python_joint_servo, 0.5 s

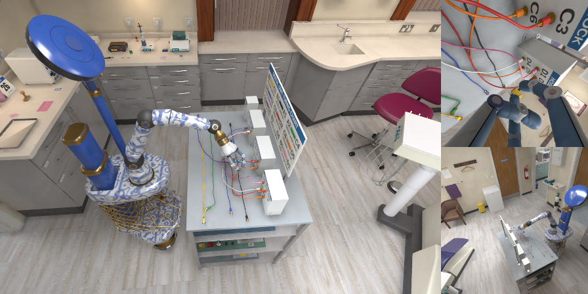R joints -4 20 -8 86 -39 45 64, 655 -139 1049, 50 -51 -70, 50 -49 72, 26, tips 0 28 102, 15 9 146, -15 9 146. Torso joints 411. Base. Camera 496 -793 1968, 6 65 -75, 100 -7 2
arm.servo_j([-0.077, 0.343, -0.134, 1.502, -0.688, 0.793, 1.115])
arm.gripper.move(0.026)
arm.move_thumb(0.000, 0.028, 0.102)
arm.move_index(0.015, 0.009, 0.146)
arm.move_middle(-0.015, 0.009, 0.146)
torso.move(0.411)
base.move(0.000, 0.000, 0.000)

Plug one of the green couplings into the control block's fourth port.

arm.servo_j([-0.149, 0.401, -0.225, 1.417, -0.720, 1.060, 1.392])
